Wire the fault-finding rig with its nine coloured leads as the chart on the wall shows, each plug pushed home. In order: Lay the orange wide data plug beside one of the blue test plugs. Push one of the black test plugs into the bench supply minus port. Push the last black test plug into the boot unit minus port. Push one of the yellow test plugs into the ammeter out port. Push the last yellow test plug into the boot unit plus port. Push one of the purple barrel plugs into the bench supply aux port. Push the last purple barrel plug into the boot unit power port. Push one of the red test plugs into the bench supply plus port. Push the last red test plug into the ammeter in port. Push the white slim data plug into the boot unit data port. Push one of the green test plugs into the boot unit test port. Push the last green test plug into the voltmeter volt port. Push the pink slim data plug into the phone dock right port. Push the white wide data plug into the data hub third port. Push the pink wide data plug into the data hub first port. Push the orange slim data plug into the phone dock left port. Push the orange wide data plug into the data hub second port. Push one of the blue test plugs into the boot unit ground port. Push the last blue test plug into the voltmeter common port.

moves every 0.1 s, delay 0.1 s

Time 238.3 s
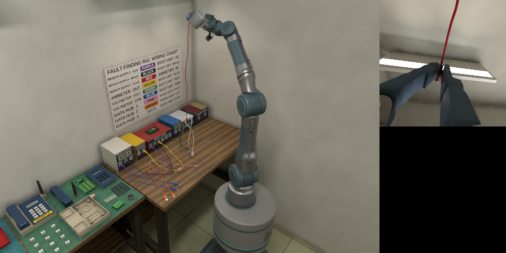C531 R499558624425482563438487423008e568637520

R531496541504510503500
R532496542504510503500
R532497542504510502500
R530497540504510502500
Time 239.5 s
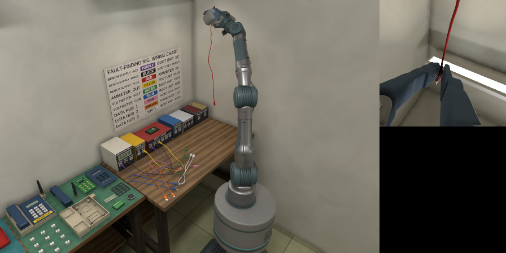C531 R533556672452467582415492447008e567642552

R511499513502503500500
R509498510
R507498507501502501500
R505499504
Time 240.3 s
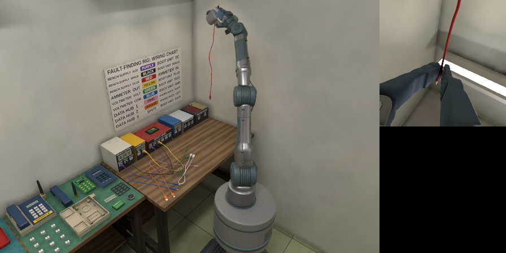C531 R538556680456465583413493451008e568644559

hold
hold
hold
R499499497
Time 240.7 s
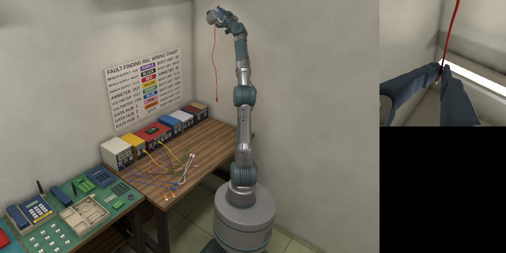C531 R538556680456465583413493451008e568644559

hold
hold
hold
hold
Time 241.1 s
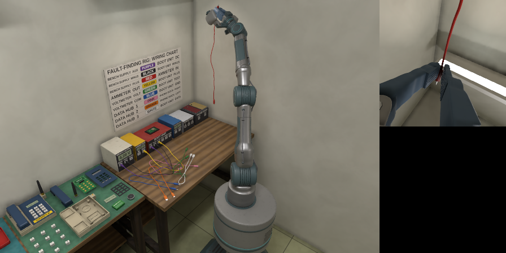C531 R538556680456465583413493451008e568644558

hold
hold
hold
hold
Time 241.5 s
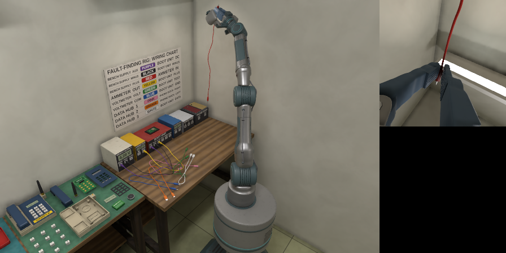C531 R538556680456465583413493451008e568644558

hold
hold
hold
hold
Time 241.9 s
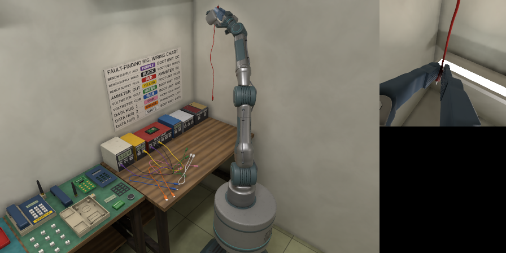C531 R538556680456465583413493451008e568644558

hold
hold
hold
hold
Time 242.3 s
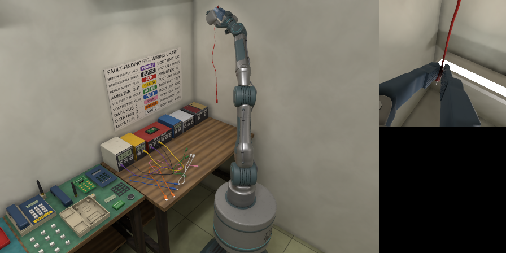C531 R538556680456465583413493451008e568644558

hold
hold
hold
hold
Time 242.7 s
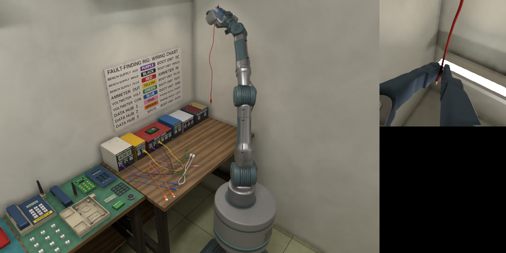C531 R538556680456465583413493451008e568644558

hold
hold
hold
hold
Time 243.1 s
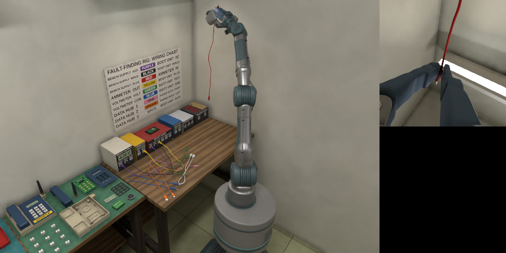C531 R538556680456465583413493451008e568644558

hold
hold
hold
hold
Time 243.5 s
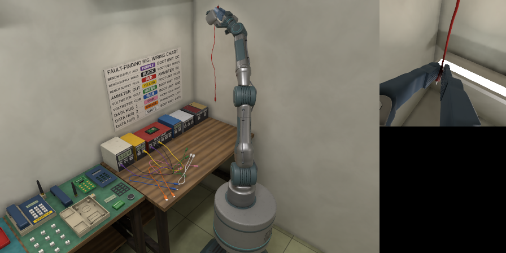C531 R538556680456465583413493451008e568644558

hold
hold
hold
hold
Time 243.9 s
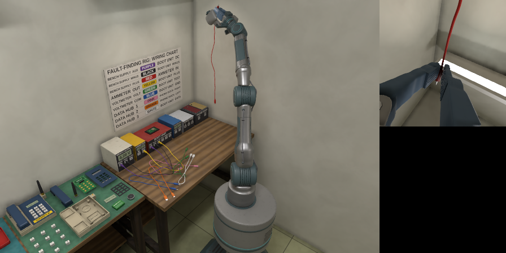C531 R538556680456465583413493451008e568644558

hold
hold
hold
hold
